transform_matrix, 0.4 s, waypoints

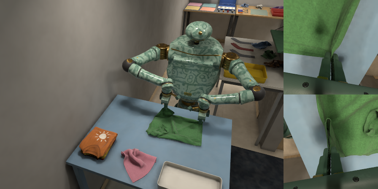R 357 -118 102, -9 0 -100, 100 2 -9, 4. L 360 133 45, -12 -1 -99, -99 -7 12, 4. Base. Camera 1479 135 1072, -75 -29 -60, -35 94 -2
right matrix: -0.017 0.996 -0.088 0.357 1.000 0.017 -0.005 -0.118 -0.003 -0.088 -0.996 0.102; gripper: 0.004
left matrix: 0.070 -0.990 -0.124 0.360 -0.998 -0.069 -0.014 0.133 0.005 0.125 -0.992 0.045; gripper: 0.004
base: 0.000 0.000 0.000

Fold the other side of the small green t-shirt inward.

right matrix: -0.035 0.981 -0.193 0.404 0.999 0.034 -0.007 -0.113 0.000 -0.193 -0.981 0.114; gripper: 0.006
left matrix: 0.078 -0.964 -0.253 0.377 -0.997 -0.074 -0.026 0.134 0.006 0.254 -0.967 0.050; gripper: 0.007
